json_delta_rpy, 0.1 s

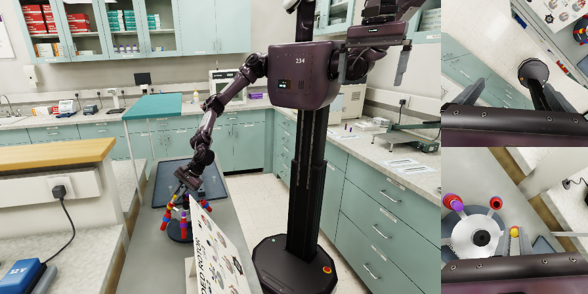R 635 -226 145, 53 -35 -78, 18 -85 50, 14. L 422 354 608, 0 0 -100, 0 -100 0, 110. Base. Camera 1098 518 684, -66 -66 -36, -70 72 -5

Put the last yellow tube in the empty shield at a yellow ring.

{"right": {"position": {"x": 0.8, "y": -2.8, "z": -4.9}, "grip": 0.07}}
